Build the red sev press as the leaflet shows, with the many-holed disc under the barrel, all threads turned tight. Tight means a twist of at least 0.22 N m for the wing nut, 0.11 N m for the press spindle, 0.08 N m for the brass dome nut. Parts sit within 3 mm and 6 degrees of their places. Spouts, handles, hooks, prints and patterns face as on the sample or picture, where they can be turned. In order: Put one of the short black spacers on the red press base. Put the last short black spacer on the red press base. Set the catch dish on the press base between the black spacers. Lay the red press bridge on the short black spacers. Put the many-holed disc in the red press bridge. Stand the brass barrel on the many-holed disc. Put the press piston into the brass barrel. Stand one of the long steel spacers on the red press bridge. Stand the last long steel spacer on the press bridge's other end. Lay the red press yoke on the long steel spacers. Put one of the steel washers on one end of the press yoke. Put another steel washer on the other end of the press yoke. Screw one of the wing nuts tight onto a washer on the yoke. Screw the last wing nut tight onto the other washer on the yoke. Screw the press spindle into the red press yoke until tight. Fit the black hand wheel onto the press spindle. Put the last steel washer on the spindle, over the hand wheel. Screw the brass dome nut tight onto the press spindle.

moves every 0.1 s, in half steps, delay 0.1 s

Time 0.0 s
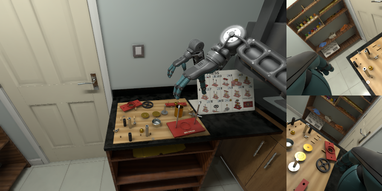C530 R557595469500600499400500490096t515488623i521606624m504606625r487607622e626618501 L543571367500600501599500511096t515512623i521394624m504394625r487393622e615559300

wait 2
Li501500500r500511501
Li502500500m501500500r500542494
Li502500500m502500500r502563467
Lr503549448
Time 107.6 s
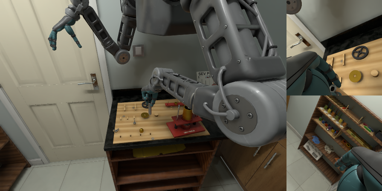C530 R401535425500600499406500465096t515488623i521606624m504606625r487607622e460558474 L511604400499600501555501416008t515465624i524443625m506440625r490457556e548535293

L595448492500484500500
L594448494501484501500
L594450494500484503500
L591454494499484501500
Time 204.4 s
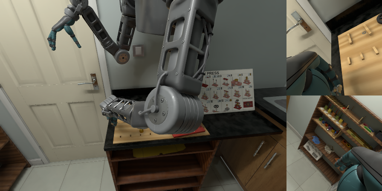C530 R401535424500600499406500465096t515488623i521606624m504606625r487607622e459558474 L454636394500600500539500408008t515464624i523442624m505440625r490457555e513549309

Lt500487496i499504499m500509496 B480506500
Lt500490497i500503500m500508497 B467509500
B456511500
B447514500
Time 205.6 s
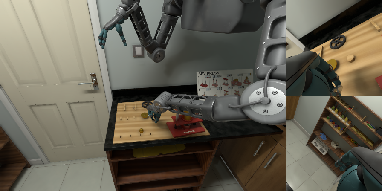C530 R465535431500600499406500465096t515488623i521606624m504606625r487607622e523558480 L518636400500600500539500408008t515465624i524442625m506440625r490457555e577549315

B468509500
B480506499
hold
hold
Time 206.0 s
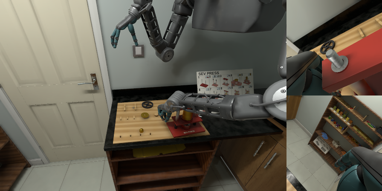C530 R475536432500600499406500465096t515488623i521606624m504606625r487607622e533558481 L528636402500600500539500408008t515465624i524442625m506440625r490457555e586549316

hold
hold
hold
hold
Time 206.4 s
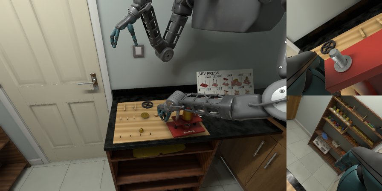C530 R474535432500600500406500465096t515488623i521606624m504606625r487607622e532558481 L527636401500600500539500408008t515465624i524442625m506440625r490457555e586549316

L501486499500496500500
L504470499500490500500
L510444496499482501500
L514422498499476501500
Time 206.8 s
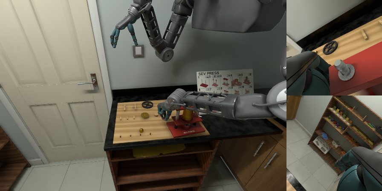C530 R474535432500600499406500465096t515488623i521606624m504606625r487607622e533558481 L528630401499600500544500410008t515465624i524442625m506440625r490457555e590548314

L517408495499468501500
L520406495499462501500t499487496i499503499m500509496
L526414496497454503500t499486495i499504498
L530426495497444503500t500484494i499505498m500510495
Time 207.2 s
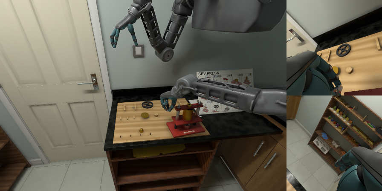C530 R474535432500600499406500465096t515488623i521606624m504606625r487607622e533558481 L532612401499600499566500425008t514465624i524442625m506440625r490457555e604548313

L536442492497432503500i499504498
L540458491494422503500
L543476491494416503500
L541490492494418503500
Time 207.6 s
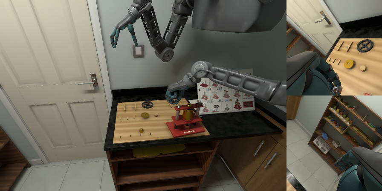C530 R474535432500600499406500465096t515488623i521606624m504606625r487607622e533558481 L540602399499600496594500467007t513464624i524442624m506440625r490457555e625551325

L532498493496436501500
L521500497496456501500
L510502499497478500500t502488496i499503499
Lt502491497i499502500m500509496
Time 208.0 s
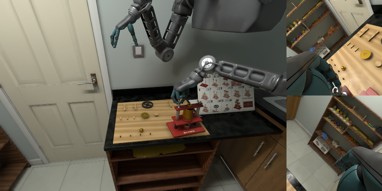C530 R474535432500600499406500465096t515488623i521606624m504606625r487607622e533558481 L545601398500600493600500500007t513464624i524442624m506440625r490457555e635551337

L500502500t502490497
hold
hold
hold
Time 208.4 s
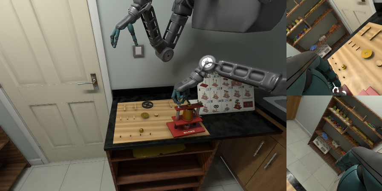C530 R474535432500600499406500465096t515488623i521606624m504606625r487607622e533558481 L545602399500600493600500500009t514465624i523442625m507440625r490457555e635551337

hold
hold
hold
L499500501
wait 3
L499502499503500500500
L499504499508500500500
L499508496511500501500
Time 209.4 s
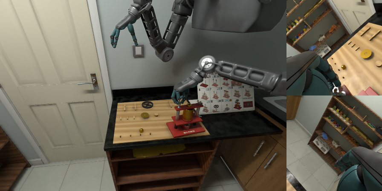C530 R474535432500600499406500465096t515488623i521606624m504606625r487607622e533558481 L544602399500600496600500500009t514465624i523442625m507440625r490457555e635551337

L500510497511500501500
L500516497
L500518500
L500516500
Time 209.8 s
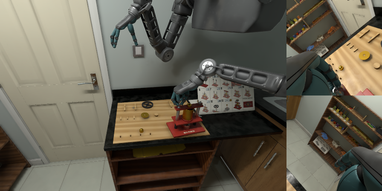C530 R474535432500600499406500465096t515488623i521606624m504606625r487607622e533558481 L545605398500600501600500500009t514465624i523442625m507440625r490457555e636550335

L500510500
hold
Lt501488496i500502499
Lt501489496
hold
L500500500500504500500t501487496m499510495
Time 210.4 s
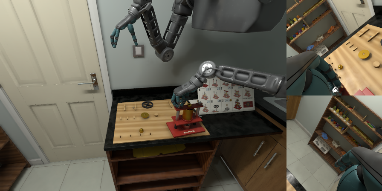C530 R474535432500600499406500465096t515488623i521606624m504606625r487607622e533558481 L544606398500600500600500500008t515465624i524442625m507440625r490457555e636550335

L500500500500524500500t501486495i499503499
L499500501501548499500t501485495e461490430
L499500501501580499500
L499500501501604499500i499504499
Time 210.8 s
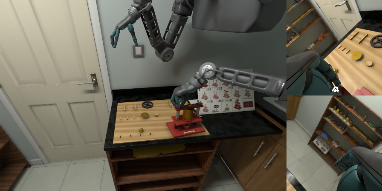C530 R474535432500600499406500465096t515488623i521606624m504606625r487607622e533558481 L545607398500600500595500469008t516465624i524442625m506441624r490457555e629548322

L497500500500614500500t499483494i499504499m499511495
L499500501501612499500t499481493i499505498
L499498501501610499500t498478492i499506498m500512495
L497498500501610499500
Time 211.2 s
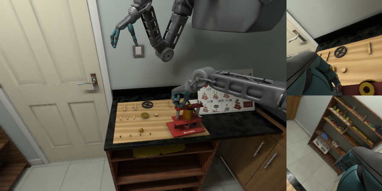C530 R474535432500600499406500465096t515488623i521606624m504606625r487607622e533558481 L545607397501600499547499412007t517464624i523443625m506442624r490457555e604540303

L496500501501612499500m500512494
L497500503503616497500t497479491
L497500503501620499500
L497500503501624499500
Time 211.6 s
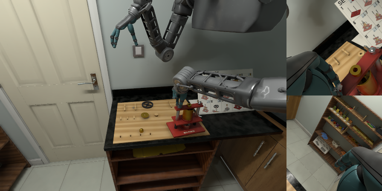C530 R474535432500600500406500465096t515488623i521606624m504606625r487607622e533558481 L544607396500600499471499404007t517464624i524443625m506441624r490457555e579535301

L498500504501626499500
L498498504501626499500
L498498504500626500500t495479492i499505498
L501498504500628500500
